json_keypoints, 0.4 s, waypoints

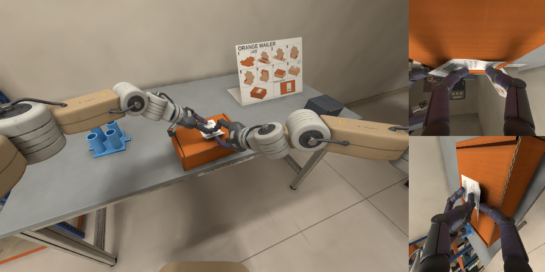R 526 -48 887, 67 47 -57, -53 -23 -81, 13, tips 0 -19 146, 0 11 147. L 587 -14 877, 36 -68 -64, 88 47 1, 31, tips 0 25 146, 0 -23 147. Base. Head 0 45. Camera 108 0 1300, 71 0 -71, 0 -100 0
{"right": {"points": [446.1, -104.4, 956.2, 535.3, -43.9, 900.9, 517.5, -51.7, 873.8], "thumb": [0.0, -18.5, 146.0], "index": [0.0, 11.4, 147.4]}, "left": {"points": [543.5, 67.5, 953.3, 609.9, -2.2, 877.2, 564.5, -26.0, 876.7], "thumb": [0.0, 24.7, 146.2], "index": [0.0, -23.2, 146.7]}, "base": [0.0, 0.0, 0.000], "head": [-0.001, 0.784]}

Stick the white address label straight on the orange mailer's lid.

{"right": {"points": [435.7, -109.0, 955.9, 526.0, -47.9, 902.2, 505.6, -57.0, 871.2], "thumb": [0.0, -18.4, 146.0], "index": [0.0, 14.3, 145.4]}, "left": {"points": [545.0, 69.0, 946.9, 613.5, 1.7, 869.2, 561.9, -25.7, 869.3], "thumb": [0.0, 31.7, 148.0], "index": [0.0, -23.7, 146.8]}, "base": [0.1, 0.1, 0.000]}
